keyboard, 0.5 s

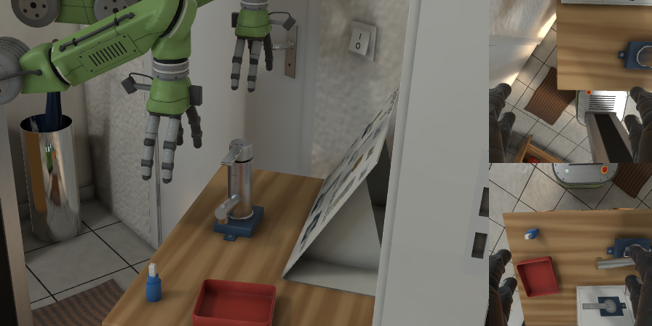R -115 548 1162, 0 100 0, 29 0 96, 126, tips 18 -74 147, 18 74 147, -18 74 147, -18 -74 147. L 28 524 1544, 0 100 0, -29 0 -96, 126, tips 18 74 147, 18 -74 147, -18 -74 147, -18 74 147. Camera 777, 1 43 90, 100 -2 0

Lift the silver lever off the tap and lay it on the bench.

R> x18 thumb 0 12 0 index 0 -12 0 middle 0 -12 0 ring 0 12 0 L> a2 f3 s32 e13 x20 thumb 0 -12 0 index 0 14 0 middle 0 14 0 ring 0 -14 0
